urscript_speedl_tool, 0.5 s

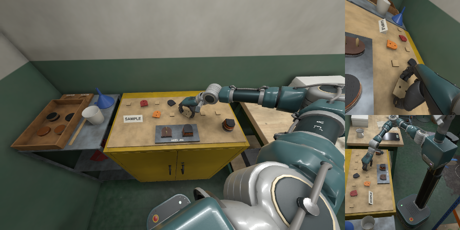R 85 534 444, 0 100 0, -80 0 60, 54, tips 15 13 124, 23 82 125, 6 82 125, -10 40 66, -22 39 59. Base. Head -27 51. Camera 562, 0 78 63, 100 0 0

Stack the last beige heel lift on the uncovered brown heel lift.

speedl(in_tool([-0.001, -0.001, 0.003, 0.00, 0.00, 0.00]), a=5)
rq_move(171)
set_thumb([0.004, 0.057, -0.012])
set_index([-0.001, -0.016, -0.003])
set_middle([0.000, -0.016, -0.004])
set_ring([0.000, 0.000, -0.006])
set_little([0.002, 0.002, -0.006])
set_base([0.000, 0.000, 0.000])
set_head([0.00, 0.00])
